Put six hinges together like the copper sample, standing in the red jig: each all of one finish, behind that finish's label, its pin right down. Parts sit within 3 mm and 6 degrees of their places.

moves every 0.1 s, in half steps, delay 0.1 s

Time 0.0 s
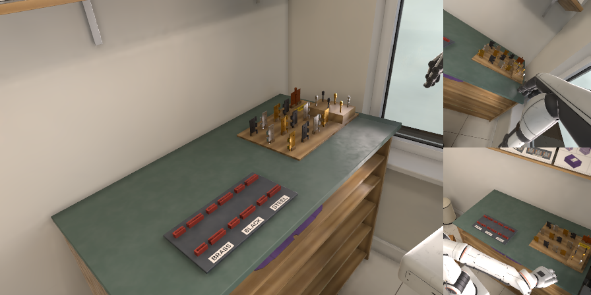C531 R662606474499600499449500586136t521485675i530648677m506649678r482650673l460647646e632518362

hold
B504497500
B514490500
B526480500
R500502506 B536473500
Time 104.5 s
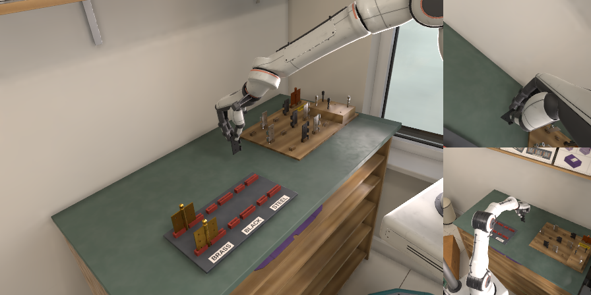C531 R491637487500599511431492572000t521555676i533574678m508574677r485561579l469559572e599529414

R462502398500498498500
R464500398500498498500
R462500398500500498500
R463500400500500498500
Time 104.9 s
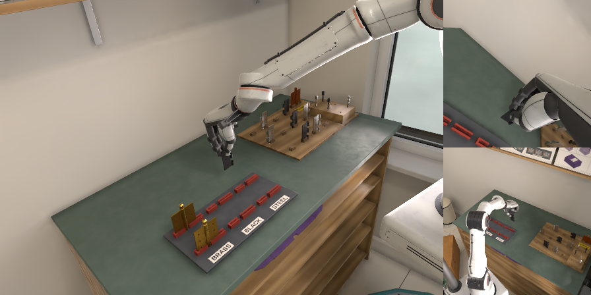C531 R483638465502599513431492571000t521555676i533574678m508574677r485561579l469559572e596529407

R463500400500500498500
R466502405
R470502416
R477504434
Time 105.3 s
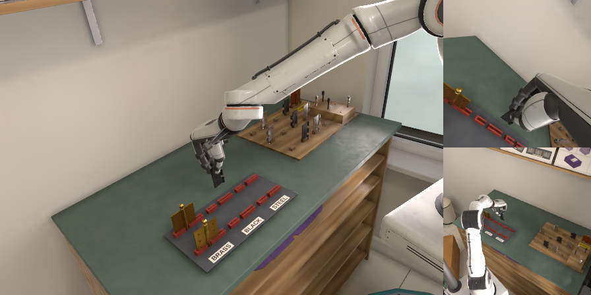C531 R474638443503599514431492572000t521555676i533574678m508574678r485561579l469559572e591531400

R485508453
R490516473
R495522486
R500520494
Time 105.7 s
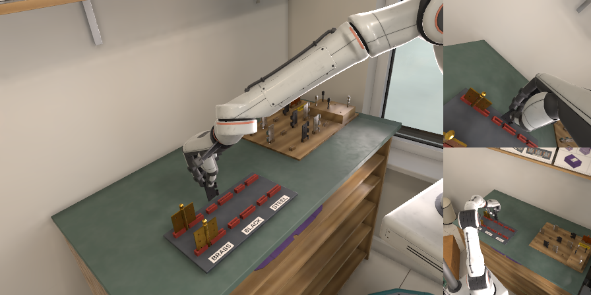C531 R470641432503599514431492572000t521555676i533574678m508574678r485561579l469559572e588533397

R503510497
hold
R504500501
hold
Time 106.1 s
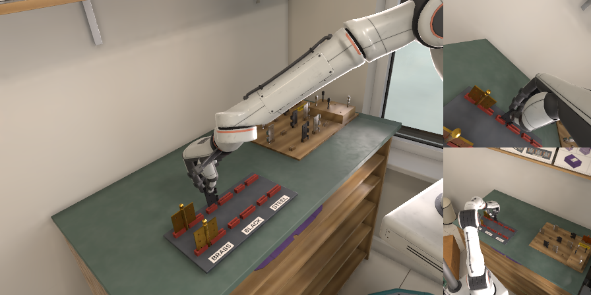C531 R470644431503599514431492572000t521555676i533574678m508574678r485561579l469559572e586533396

R502498500
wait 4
R502500500
R502504500500498498500
R500508500
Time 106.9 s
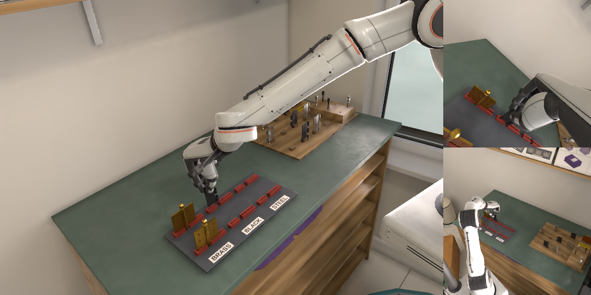C531 R470644431503599514431492572000t521555676i533574678m508574678r485561579l469559572e586533396

R500508500
R502506500
R502502499500500502500
R500502498497500503500
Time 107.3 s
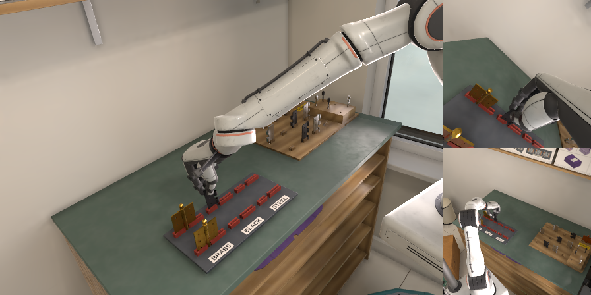C531 R470646432504599514430493571000t521555676i533574678m508574678r485561579l469559572e585534397

R504502501497500505500
R509504506494500507500
R509504506492500508500t501518494
R511506507492500508500
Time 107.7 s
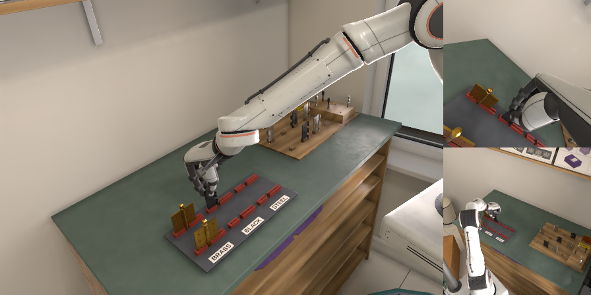C531 R470648432501599511430493571000t521555676i533574678m508574678r485561579l469559572e586534397

R509508504494500507500
R506508501
R502506500
hold
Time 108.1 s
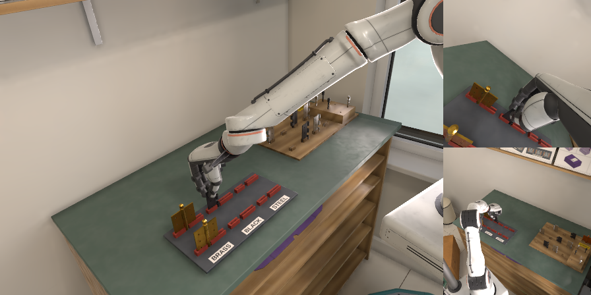C531 R471650433496600507431493572000t521555676i533574678m508574677r485561579l469559572e587533399

R504498499
hold
R502498500
hold
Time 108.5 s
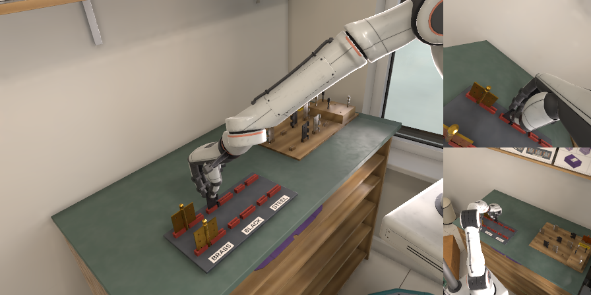C531 R471650432496600507431493572000t521555676i533574678m508574677r485561579l469559572e587533399

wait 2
Rt501512496i499494497m500494497
R502496500t500503499i500499499m500499499
Rt500499500i500501500m500501500
Rt500499500i500501500m500501500
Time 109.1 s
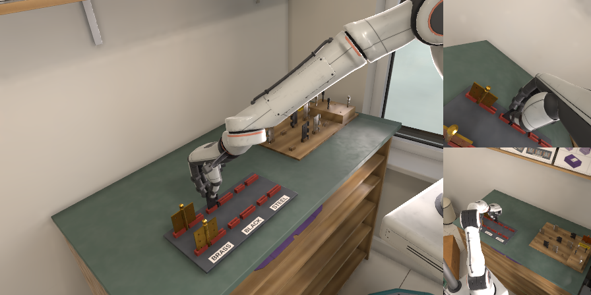C531 R471650433497600507431493572000t521554676i533575678m509575678r485561579l469559572e587533399

Rt500498500i499502500m500502500
R502494499t500498500i500502500m500502500
R502482499t500493500i500509500m500508500r500499502l500499502
R504470501t500491500i500512500m500511500r501495505l501497507
R510466509t501494500i500510500m500510500r500499507l501498505
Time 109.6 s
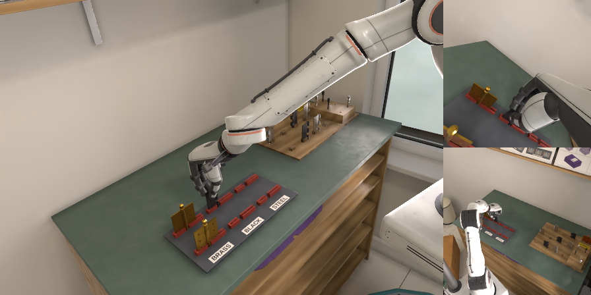C531 R471648433497600507431493572007t521551676i533578678m509579678r485561580l469559572e588532398

R518470519r500499505l502497505
R533480541r499502506l501499506
R548490562r500501505
R559494577r500501504l500501504
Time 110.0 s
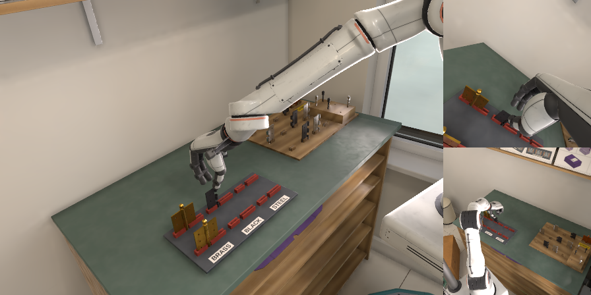C531 R473643436496600507431492572022t521545676i533588678m509588678r486558586l470556578e593530400

R565494585r500500502l500500502
R569496588r500499502
R569494588
R567494587500502500500r500499501l501500501
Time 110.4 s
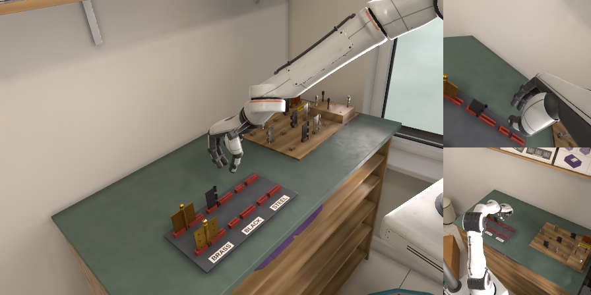C531 R488642456496600506430493571023t522545676i533588678m509589678r486559592l469555584e601526404

R569494588r500499501
R569494588r500499501
R569494588r500499501
R567492587
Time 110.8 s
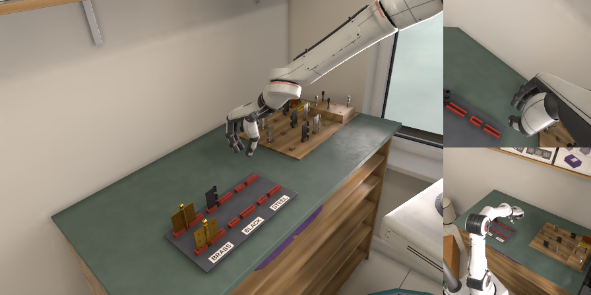C531 R502641475496600506431493572023t522545676i533588678m509589678r486558593l470555585e608524409

R567492587
R567492587
R567494587
R567492585
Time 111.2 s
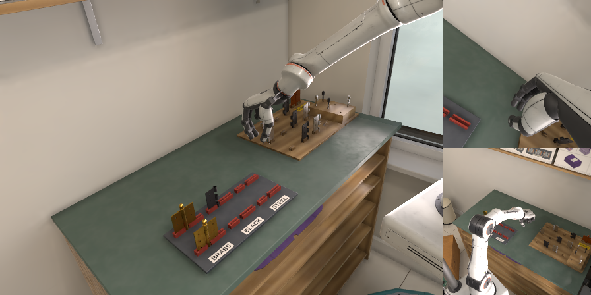C531 R516640495496600505431493572023t522545676i533588678m509589678r486557594l470555585e612524413

R566494583
R568494583
R571494588
R569494588
